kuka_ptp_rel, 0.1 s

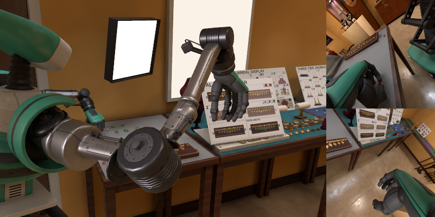R joints 126 85 -78 100 -88 102 -166, 419 -442 338, -19 0 -98, 98 0 -19, 36, tips 15 21 124, 21 72 125, 4 72 125, -12 73 122, -27 75 109. L joints 66 68 -67 82 120 -76 -87, 478 323 10, 0 -6 -100, 2 100 -6, 1, tips 18 -34 106, 19 -57 108, 7 -44 70, -10 -40 62, -21 -39 55. Torso joints 220. Base. Camera -219 -862 600, 67 67 -31, 71 -70 2

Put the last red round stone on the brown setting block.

R: GRIP(36.3)
L: PTP_REL {A1 0.08, A2 -0.37, A3 0.10, A4 1.89, A5 -0.67, A6 0.97, A7 2.10}
L: GRIP(0.0)
L: SET_middle({middle_x 0.0, middle_y -0.1, middle_z -1.8})
L: SET_ring({ring_x 0.0, ring_y -1.0, ring_z -0.6})
